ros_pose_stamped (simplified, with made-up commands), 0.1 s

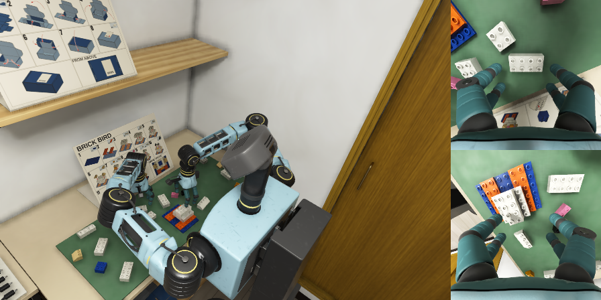R 404 -131 100, 1 0 -100, 95 -33 1, 72, tips 18 -44 131, 19 44 131, -19 44 131, -19 -44 131. L 545 5 59, 0 1 -100, 49 87 0, 73, tips 19 45 131, 19 -45 131, -19 -44 131, -19 44 131. Base. Camera -182 543 1027, 43 -68 -59, -78 -61 14
right_pose: {position: {x: 0.4037, y: -0.1307, z: 0.0995}, orientation: {x: 0.814, y: 0.581, z: 0.003, w: 0.003}}
right_gripper: {position: 0.0716}
right_thumb: {thumb_x: 0.0181, thumb_y: -0.0437, thumb_z: 0.1313}
right_index: {index_x: 0.0186, index_y: 0.0441, index_z: 0.1309}
right_middle: {middle_x: -0.0186, middle_y: 0.0438, middle_z: 0.1311}
right_ring: {ring_x: -0.0186, ring_y: -0.0436, ring_z: 0.1315}
left_pose: {position: {x: 0.5449, y: 0.0047, z: 0.0591}, orientation: {x: -0.255, y: -0.967, z: -0.002, w: 0.003}}
left_gripper: {position: 0.0735}
left_thumb: {thumb_x: 0.0186, thumb_y: 0.0447, thumb_z: 0.1308}
left_index: {index_x: 0.0186, index_y: -0.0449, index_z: 0.1312}
left_middle: {middle_x: -0.0186, middle_y: -0.0441, middle_z: 0.1313}
left_ring: {ring_x: -0.0186, ring_y: 0.0441, ring_z: 0.1312}
base: {forward: 0.0000, left: 0.0000, turn_left: 0.000}

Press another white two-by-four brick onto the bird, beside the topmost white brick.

right_pose: {position: {x: 0.4172, y: -0.1472, z: 0.1015}, orientation: {x: 0.869, y: 0.494, z: 0.001, w: 0.008}}
right_gripper: {position: 0.0720}
right_thumb: {thumb_x: 0.0182, thumb_y: -0.0433, thumb_z: 0.1312}
right_middle: {middle_x: -0.0186, middle_y: 0.0437, middle_z: 0.1310}
right_ring: {ring_x: -0.0186, ring_y: -0.0434, ring_z: 0.1314}
left_pose: {position: {x: 0.5449, y: 0.0051, z: 0.0591}, orientation: {x: -0.255, y: -0.967, z: -0.002, w: 0.003}}
left_gripper: {position: 0.0731}
left_thumb: {thumb_x: 0.0185, thumb_y: 0.0448, thumb_z: 0.1308}
left_index: {index_x: 0.0186, index_y: -0.0441, index_z: 0.1312}
left_middle: {middle_x: -0.0186, middle_y: -0.0445, middle_z: 0.1313}
left_ring: {ring_x: -0.0186, ring_y: 0.0443, ring_z: 0.1306}
